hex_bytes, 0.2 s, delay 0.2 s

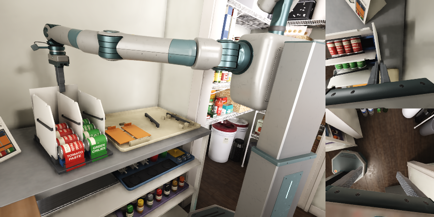R 834 324 1229, 0 100 0, 92 0 39, 128. L -482 220 897, 4 100 4, -72 0 69, 6. Base. Camera 467, 3 29 96, 100 -10 0

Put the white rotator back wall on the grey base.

800800800800800800000800800800800800800FFF800800800
